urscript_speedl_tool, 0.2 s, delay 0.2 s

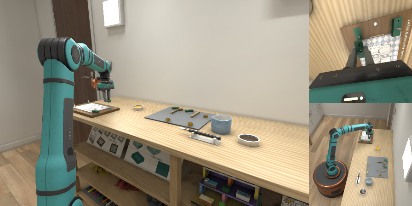R -345 261 1224, 0 100 0, -62 0 -79, 21. Base. Camera 1180, 0 23 97, 100 2 0

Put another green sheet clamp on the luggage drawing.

speedl(in_tool([0.038, 0.002, 0.014, 0.00, 0.00, 0.00]), a=5)
rq_move(254)
set_base([0.000, 0.000, 0.00])
